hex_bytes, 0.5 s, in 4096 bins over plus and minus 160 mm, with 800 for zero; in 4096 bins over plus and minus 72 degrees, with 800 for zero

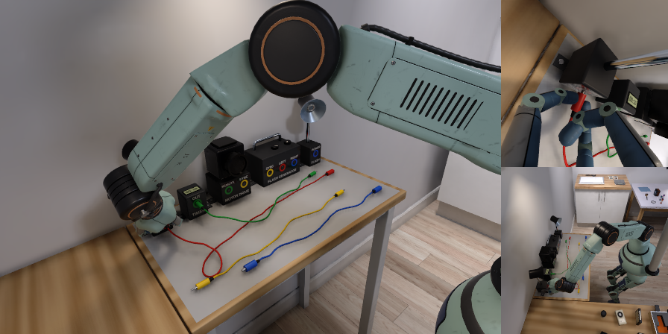R -239 444 607, -9 73 67, 77 -37 51, 16, tips 0 -19 138, -18 -11 95, -7 5 145. Base. Camera 494, -3 46 89, 100 6 0

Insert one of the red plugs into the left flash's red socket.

8027FD805800800800C8B8007C181C8008008007058B283A800800800
